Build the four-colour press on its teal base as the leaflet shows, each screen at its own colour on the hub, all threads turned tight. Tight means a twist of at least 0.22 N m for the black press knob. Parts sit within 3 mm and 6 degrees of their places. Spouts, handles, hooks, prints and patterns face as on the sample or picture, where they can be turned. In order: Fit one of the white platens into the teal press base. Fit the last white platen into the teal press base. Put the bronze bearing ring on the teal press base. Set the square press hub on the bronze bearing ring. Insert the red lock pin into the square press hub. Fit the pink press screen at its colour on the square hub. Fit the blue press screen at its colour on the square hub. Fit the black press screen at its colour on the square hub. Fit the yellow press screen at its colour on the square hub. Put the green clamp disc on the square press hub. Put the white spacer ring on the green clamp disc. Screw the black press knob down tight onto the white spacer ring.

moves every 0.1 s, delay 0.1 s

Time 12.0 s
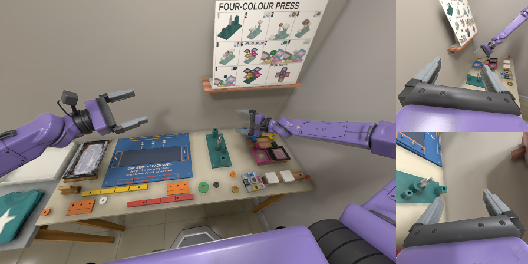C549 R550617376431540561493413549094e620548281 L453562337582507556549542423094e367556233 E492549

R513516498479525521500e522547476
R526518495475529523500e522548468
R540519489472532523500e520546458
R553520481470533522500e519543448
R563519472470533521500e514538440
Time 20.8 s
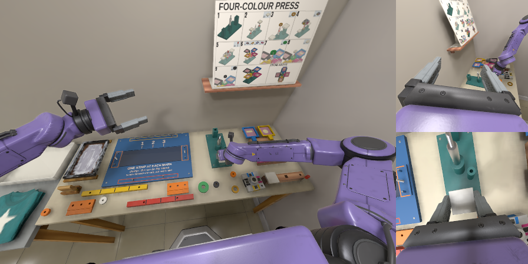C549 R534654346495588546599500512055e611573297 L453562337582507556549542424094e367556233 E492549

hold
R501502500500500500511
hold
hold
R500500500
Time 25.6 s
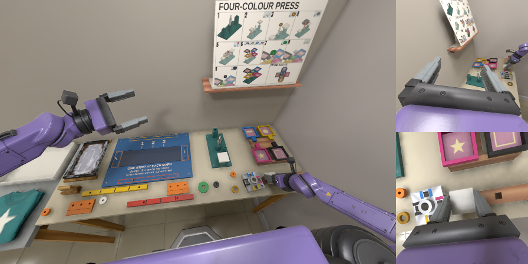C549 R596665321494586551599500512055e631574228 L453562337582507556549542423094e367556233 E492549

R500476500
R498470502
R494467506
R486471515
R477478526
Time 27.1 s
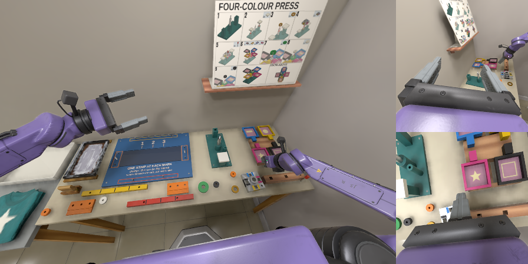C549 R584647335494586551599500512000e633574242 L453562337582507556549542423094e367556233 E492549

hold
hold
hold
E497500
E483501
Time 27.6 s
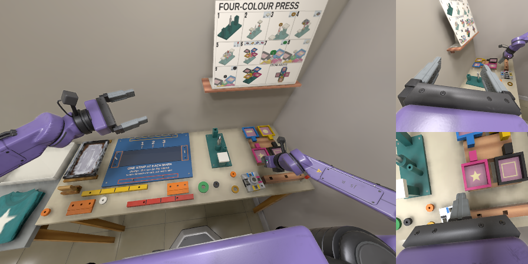C549 R584647335494586551599500512000e633574242 L453562337582507556549542423094e367556233 E492549

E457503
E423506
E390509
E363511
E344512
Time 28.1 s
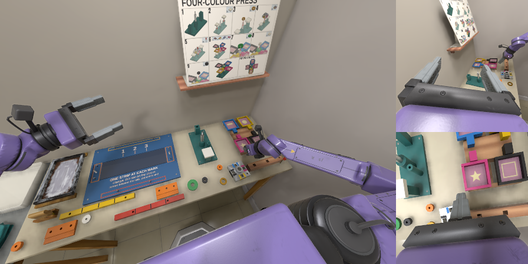C550 R557647353482586548594500535000e626573274 L429562323567507574566542437094e371555202 E478550

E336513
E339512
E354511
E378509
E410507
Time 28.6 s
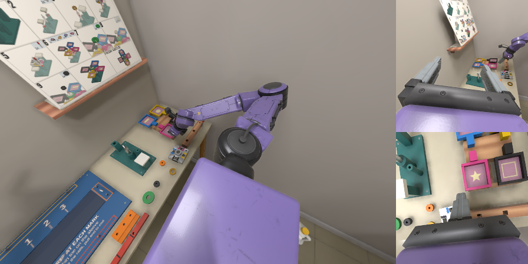C554 R453646358453586521540500591000e558572353 L385560247493507600591542503094e431554119 E432554

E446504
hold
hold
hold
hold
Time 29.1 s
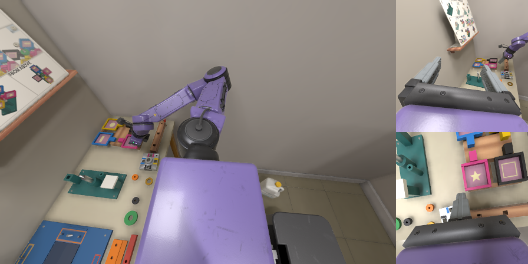C555 R417646338449586506510500599000e518572365 L386560211463507593585542531094e469554104 E414555

hold
hold
R504500501500499499540 L502496499501501501500
R509500504500497497540 L505491499502502503500
R519500508500493494540 L511482498503503505500
R528501512500490491540 L516475497504504507500
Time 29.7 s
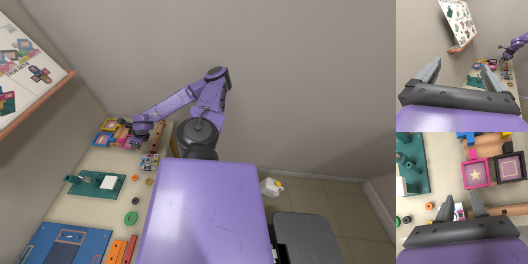C555 R418646338451587504508499600052e519572365 L387558210464505593585543531094e470554104 E414555

R540502517500487488532 L522466494505506510500
R549502520500486487500 L526462492506507512500
R557504523500485486500 L528461490507507513500
R561506523501485487500 L529462488507507514500
R564508523502486487500 L530464486506506514500
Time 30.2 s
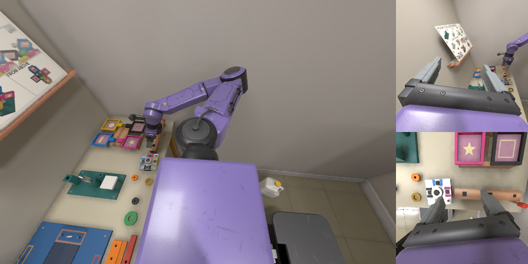C555 R438647346467594496487500599084e533569359 L397543207472492596580554527094e475560101 E414555

R564510521503487488500e531478477 L532465485505506515500
R565512519503488488500e527476477 L533467483504505515500
R564514518503488489500e522475478 L534470482504505516500e515521498
R565516517503489489500 L535472480504504516500
R564518515504489489500 L536475480503503517500
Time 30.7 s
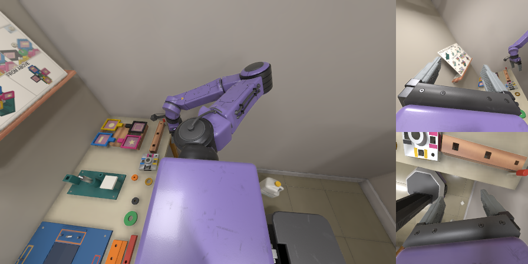C555 R466652355485599495468500595084e547560349 L412528200484480597567570526094e481571100 E414555

R564520513504489490500 L537477479502503517500
R563522512504489491500e506475486 L537480478501502518500
R563524511504490491500e494468494 L538484477501501518500e519522504
R562525509504491491500e482464504 L539487477500500519500
R561527507505491491500e478470509 L539491477499499519500
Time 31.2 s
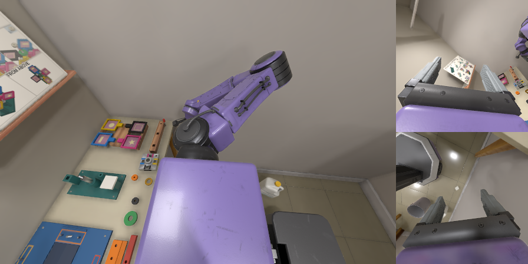C555 R494661361500600500453500588084e552549342 L428519190492474596547584526094e489582101 E414555

R560528506505491492500e478480512 L540493478498499520500
R559530505505491493500e485494511 L540497478497497520500
R558531504504491493500e495506508 L540500479496496520500e520524510
R557533503504491493500 L536503481496495519500e521522510
R556534503505491493500 L532504484496495517500e517519510
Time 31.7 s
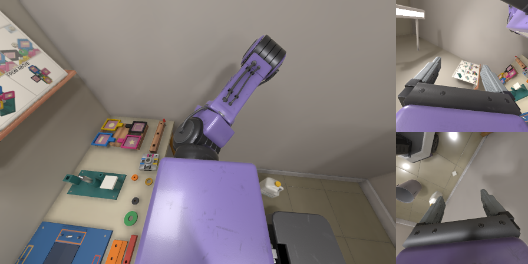C555 R521675363511599508441500581084e545542346 L446517180495477597518595524094e497594104 E414555

R555536502505492494500 L523504488497496512500
R554537501505492494500e514531498 L515504492497497508500
R553538501505492494500e514533496 L507502496
R552539501505492494500e513537495
R550540500505493495500e514539492
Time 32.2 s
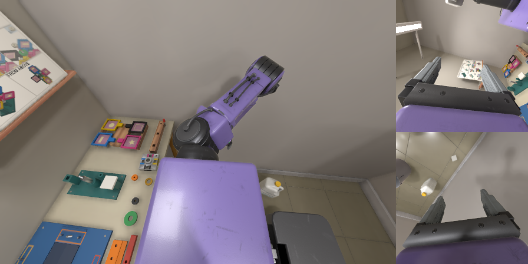C555 R545691364518597517431500572084e550554345 L454519176493480598502598520094e502600108 E414555

R549540499505493495500e511539493
R544537499505493496500e508538493 Le500500501
R538533500504494496500e506535492
R527524500503496497500e504526493
R518516500502497498500e502517495
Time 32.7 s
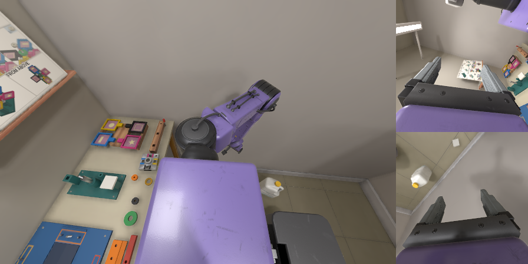C555 R565708364522594526424500565084e555572342 L454519176493480598502598520094e502600108 E414555

R509508500e500509499
hold
hold
hold
hold
hold
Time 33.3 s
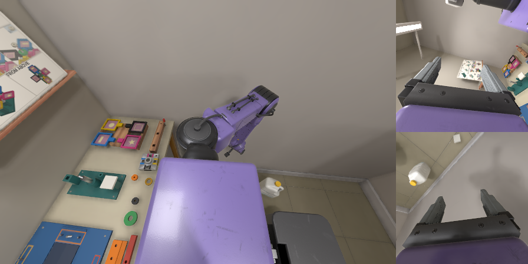C555 R569711364522593528422500563084e555576341 L454519176493480598502598520094e502600108 E414555

R500502500 L500502500
R500505500e500505500 L500505500e501505501
R500509500e500509500 L500509500e500509500
R500512499e500512500 L500513500e500513499
R500516500e500516500 L500516500e499516499
R500520500e500520500 L499520500e500520500
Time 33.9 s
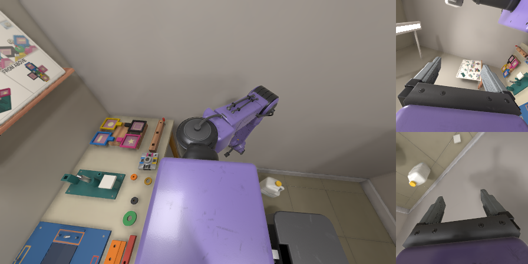C555 R569711364523593528422500563084e555575341 L454519176493480598502598520094e502599108 E414555

R500524500e500524500 L500523500e500524501
R500527500e500527500 L500527500e502527502
R500529500e500529500 L500529500e503528502
R500528500e500528500 L500529500e502527501
R500528500e500528500 L500529500e501528501
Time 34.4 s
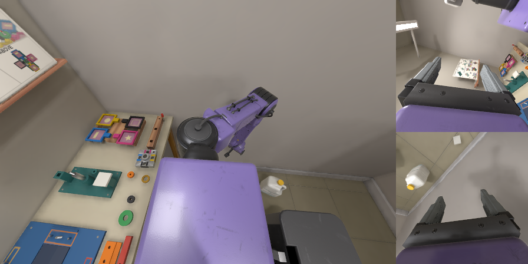C555 R569712364522593528422500563084e555577340 L454520176493480598502598520094e503601109 E414555

R500526500e500526500 L500527500e500527500
R500527500e500527500 L500527500e500527500
R500526500e500526500 L500526500e500526500
R500526500e500527500 L500526500e500526500
R500524500e500525500 L500524500e499525499
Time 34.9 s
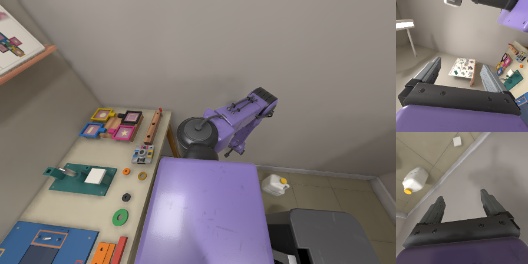C555 R569713364523593528422500563084e555577340 L454521176493480598502598520094e503600109 E414555

R500525500e500525500 L500525500e499525499
R500526500e500526500 L500526500e500526500
R500526500e500526500 L500526500e500526500
R500526500e500527500 L500526500e500526500
R500527500e500527500 L500527500e500527500
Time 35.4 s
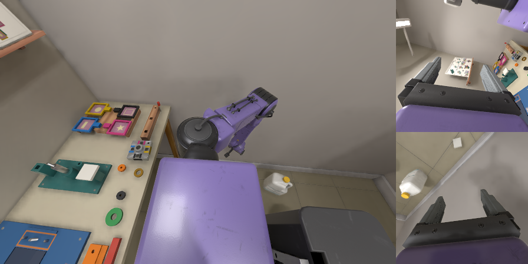C555 R569713364523593528422500563084e555577340 L454521176493480598502598520094e503600109 E414555

R500527500e500527500 L500526500e500526500
R500526500e500526500 L500525500e500525500
R500524500e500524500 L500524500e500524500
R500524500e500524500 L500524500e500524500
R500524500e500524500 L500525500e500524500
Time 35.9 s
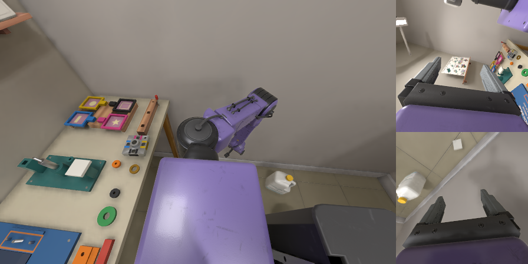C555 R569713364523593528422500563084e555577340 L454521176493480598502598520094e503600109 E414555

R499526500e500526500 L500526500e500526500
R500525500e500526500 L500526500e500526500
R500525500e500525500 L500525500e499525500
R500525500e500525500 L500525500e500525500
R500525500e500525500 L500525500e500525500
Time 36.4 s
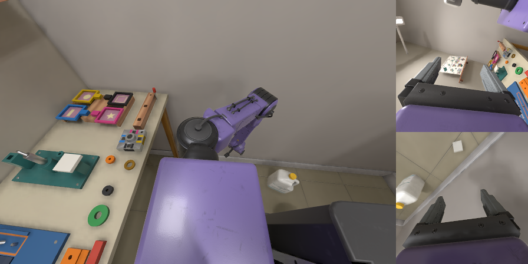C555 R569713364523593528422500563084e555577340 L454521176493480598502598520094e503600109 E414555

R500526500e500526500 L500526500e500525500
R500525500e500526500 L500526500e500526500
R500526500e500526500 L499526500e500526500
R500524500e500524501 L499524500e499524500
R500524500e500524501 L500523500e500523500
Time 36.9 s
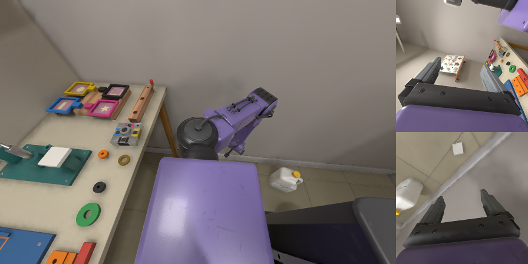C555 R569713364523593528422500563084e555577340 L454521176493480598502598520094e503600109 E414555

R499524500e500524500 L500523500e500524500
R500524500e500524500 L500524500e501524500
R500523500e500523500 L500523500e500523499
R500524500e500524500 L500525500e500525500
R500524500e500524500 L500524500e499525500
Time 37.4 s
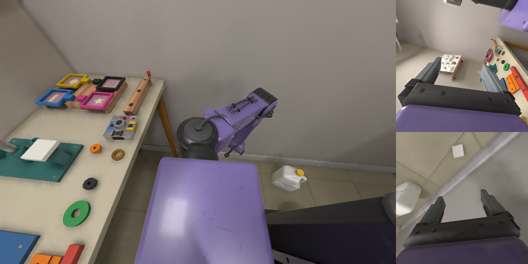C555 R569713364523593528422500563084e555577340 L454521176493480598502598520094e503600109 E414555

R500524500e500524500 L500524500e500525500
R500524500e500524500 L500524500e500524500
R500524500e500524500 L500524500e500524500
R500522500e500523500 L500523500e500523499
R500519500e500519501 L500519500e498520497
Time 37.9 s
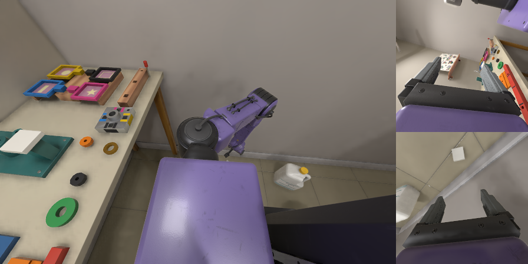C555 R569713364523593528422500563084e555577340 L454521176493480598502598520094e503601109 E414555

R500516500e500516501 L500516500e497517497
R500512500e500512501 L500511500e497513498
R500507500 L500508500e499508499
R500504500
hold
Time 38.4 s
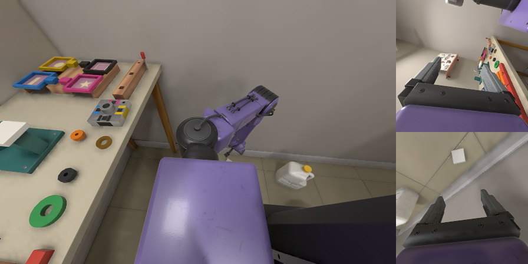C555 R569711364523593528422500563084e555576341 L454519176493480598502598520094e502600108 E414555

L500500500
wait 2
L500501500
R500503500 L500504500
R500509500e500509500 L500509500e500510501
R500516500e500517500 L500516500e499517500
R499523500e500523500 L500523500e499523499
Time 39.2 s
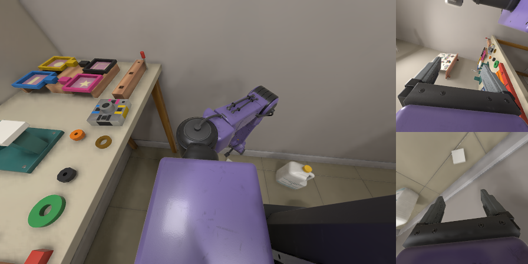C555 R569712364523593528422500563084e555577341 L454520176493480598502598520094e503601108 E414555

R500528500e500528500 L500528500e501527501
R500531500e500531499 L500530500e503529502
R500530500e500531499 L500530500e503529503
R500526500e500526500 L500526500e501526501
R500524500e500524500 L500525500e500525500
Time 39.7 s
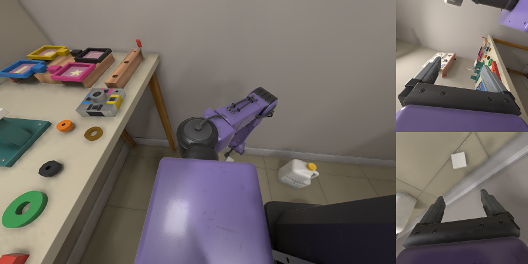C555 R569713364522593528422500563084e555578340 L454521176493480598502598520094e503601109 E414555

R500525500e500525500 L500525500e500525500
R500524500e500524500 L500525500e500524500
R500525500e500525500 L500525500e500524500
R500525500e500525500 L500525500e500525500
R499526500e500526500 L500525500e500525500
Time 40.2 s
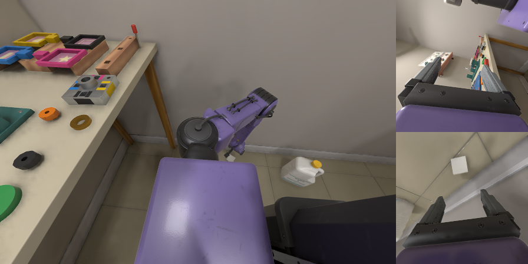C555 R569713364523593528422500563084e555578340 L454521176493480598502598520094e503601109 E414555

R500523500e500524500 L500523500e499524499
R500524500e500524500 L500524500e500524500
R500523500e500524500 L500524500e500524500
R500524500e500524500 L500524500e500524500
R500524500e500524500 L500524500e500524499
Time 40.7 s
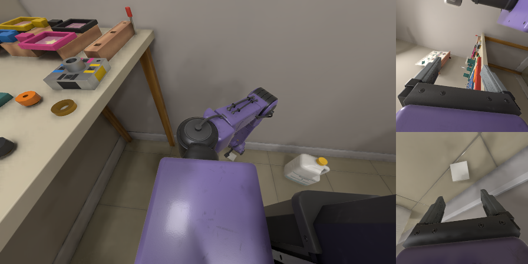C555 R569713364522593528422500563084e555578340 L454521176493480598502598520094e503601109 E414555

R500524500e500524501 L499524500e499524499
R500522500e500522501 L500522500e498523498
R500517500e500517501 L500517500e496519497
R500511500 L500511500e497512498
hold
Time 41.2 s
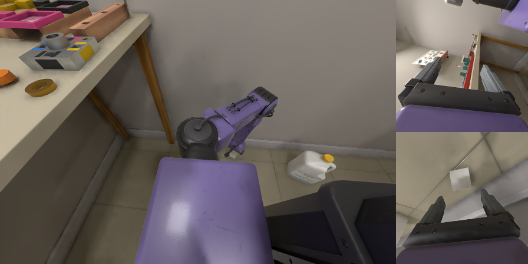C555 R569712364522593528422500563084e555577341 L454520176493480598502598520094e502601108 E414555

hold
hold
R500504499500500500486
R499509499e496509503
R498518498499500501500e493517505
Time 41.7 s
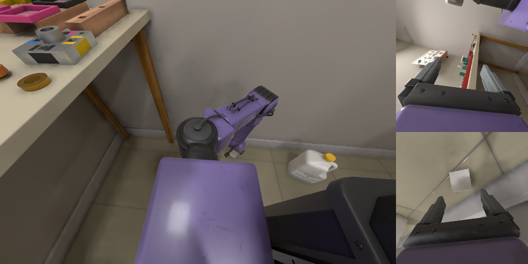C555 R569711364523593528422500563071e555576341 L454519176493480598502598520094e502600108 E414555

R497525498498500501500e493524502
R497530497497500502500e495529497
R497531497e496529493
R498527498e495528495
R499521499e495522496
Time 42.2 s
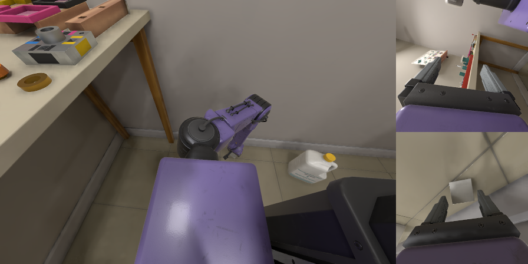C555 R568722363521595525422500563070e553587340 L454519176493480598502598520094e502600108 E414555

R500514499
R501508499
R500504500
hold
hold
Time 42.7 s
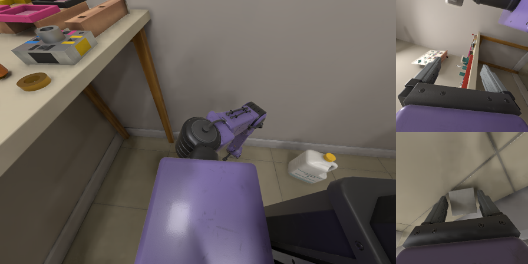C555 R568728363521595525422500563070e552593339 L454519176493480598502598520094e502600108 E414555

hold
R500500500500499500460
R500500500500499500460
R500500500500500500460
R500500500500500500490
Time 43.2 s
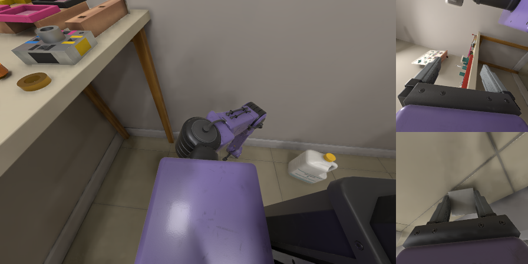C555 R568728363521595525422500563055e552593339 L454519176493480598502598520094e502600108 E414555

R500500500500500500490
R500500500500500500490
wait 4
R500499500
R500497500
R500491500
R500483500
R500475500
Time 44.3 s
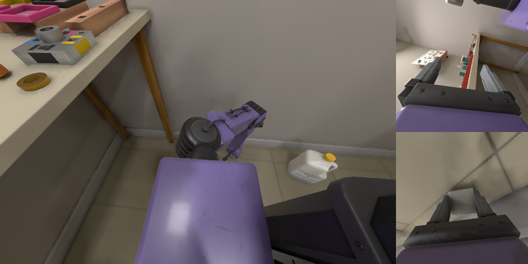C555 R567727363521595525422500563055e552592339 L454519176493480598502598520094e502600108 E414555

R500469500
R500466500
R500466500
R499472500
R500479500
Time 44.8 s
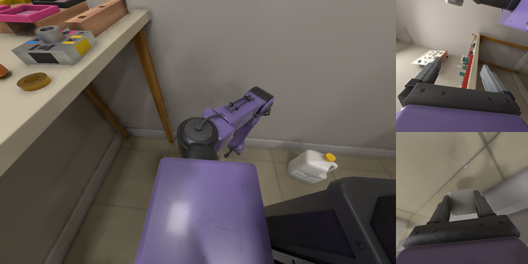C555 R567713363521595525422500563055e553578343 L454519176493480598502598520094e502600108 E414555

R500488500
hold
hold
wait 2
R500498500 L500498500
R500495500e501495499 L500495500e500495500
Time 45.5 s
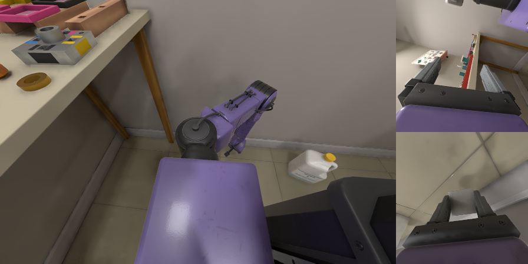C555 R567708363521595525422500563055e553573343 L454519176493480598502598520094e502600108 E414555

R500491500e501491499 L500491500e501491500
R500487500e501487498 L500487500e501487501
R500484500e501483499 L500484500e501484501
R500479500e500479500 L500480500e500480500
R500476500e500476500 L500477500e500477499
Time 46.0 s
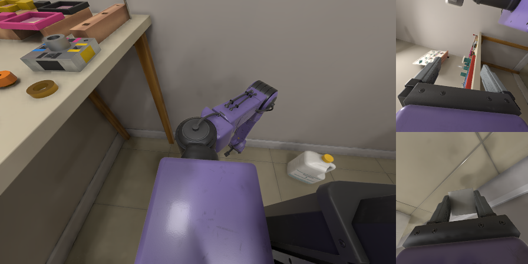C555 R567708363521595525422500563055e554573343 L454519176493480598502598520094e502600108 E414555

R500472500e500472501 L500473500e498474498
R500471500e500470500 L500470500e498472498
R500470500e500470500 L500470500e498471498
R500473500e500473500 L500473500e500473499
R500475500e500475500 L500476500e500476500
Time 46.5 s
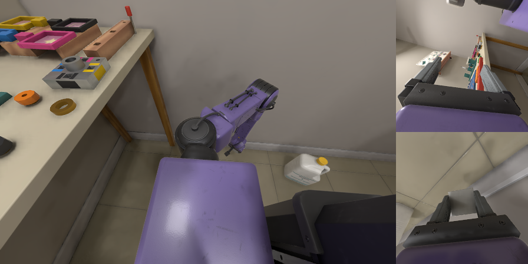C555 R567707363521595525422500563055e554571343 L454517176493480598502598520094e501599107 E414555

R500476500e500476500 L500476500e500477500
R500476500e500476500 L500476500e500476500
R500476500e500476500 L500476500e500476500
R500477500e500477500 L500477500e501477501
R500476500e500476500 L500476500e501476501
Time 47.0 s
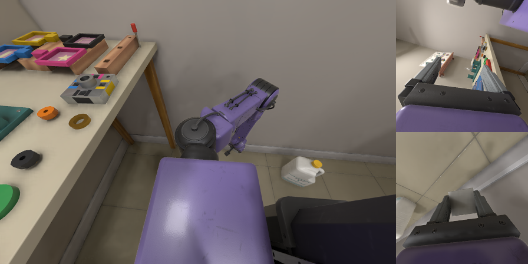C555 R567706363521595525422500563055e554571343 L454517176493480598502598520094e501598107 E414555

R500475500e500475500 L500475500e500475501
R500473500e500473500 L500473500e500473500
R500472500e500472500 L500472500e499473500
R500473500e500473500 L500473500e501473500
R500473500e500473500 L500473500e500473500
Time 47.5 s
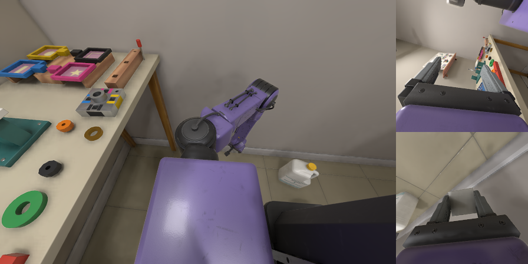C555 R567707363521595525422500563055e554571343 L454517176493480598502598520094e501599107 E414555

R500474500e500474500 L500475500e501474500
R500474500e500474500 L500475500e500475500
R500476500e500476500 L500476500e500476500
R500476500e500476500 L500476500e500476500
R500476500e500476500 L500476500e500476500
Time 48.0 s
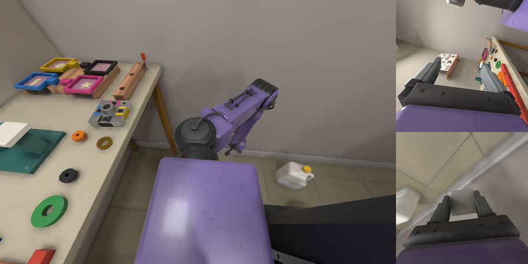C555 R567707363521595525422500563055e554571343 L454517176493480598502598520094e501599107 E414555

R500475500e500475500 L500476500e500476500
R500476500e500476500 L500476500e500476500
R500476500e500476500 L500476500e500476500
R500477500e500476500 L500476500e500476500
R500476500e500476500 L500476500e500477501
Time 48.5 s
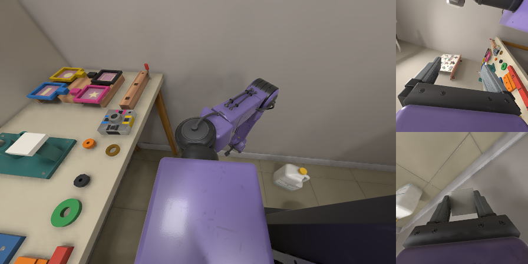C555 R567707363521595525422500563055e554571343 L454517176493480598502598520094e501599107 E414555

R500475500e500475500 L500476499e500476501
R500474500e500474500 L500475500e500475500
R500475500e500475500 L500476500e500475500
R500476500e500476500 L500475500e500475500
R500474500e500474500 L500474500e500474500
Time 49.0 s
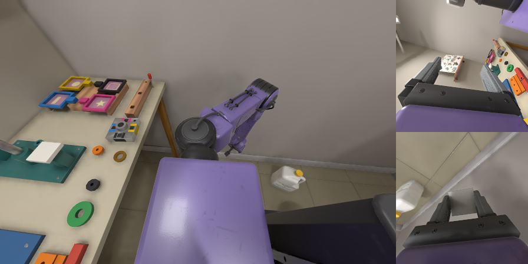C555 R567707363521595525422500563055e554571343 L454517176493480598502598520094e501599107 E414555

R500474500e500474500 L500474500e500474500
R500474500e500474500 L500474500e500474500
R500475500e500475499 L499475500e500475500
R501474500e500474500 L500474500e500474500
R501474500e500474500 L500475500e500475500
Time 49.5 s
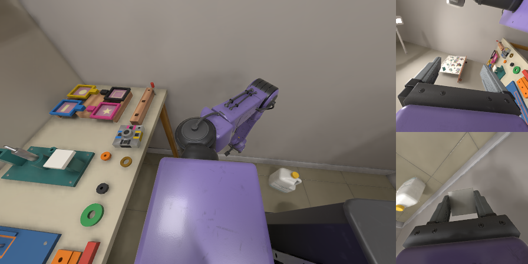C555 R567707363521595525422500563055e554571343 L454517176493480598502598520094e501599107 E414555

R500475500e500475500 L500475500e500476500
R500476500e500476499 L500476500e500476500
R500477500e500477499 L500477500e501477501
R500479500e500479499 L500479500e502478502
R500482500e500482499 L500482500e503481503
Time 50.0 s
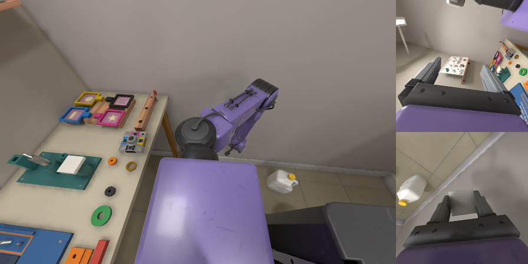C555 R568707363521595525422500563055e554571343 L454517176493480598502598520094e501599107 E414555

R499486500e500486500 L500486500e502486502
R500491500 L500491499e501491501
R500495500 L500495499e500495500
hold
hold
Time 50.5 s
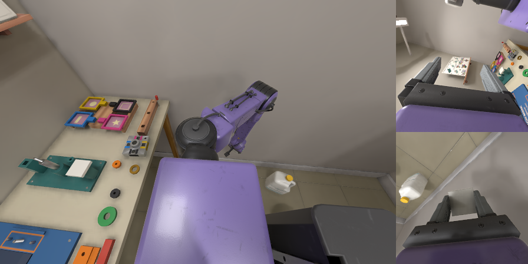C555 R567709363521595525422500563055e554573343 L454519176493480598502598520094e502600108 E414555

hold
R500498500 L499499500
R500495500e500495500 L499495500e500496500
R500489500e500489500 L500490500e500490500
R500483500e500483500 L500483500e500483500
R500477500e500477501 L500477500e500478499
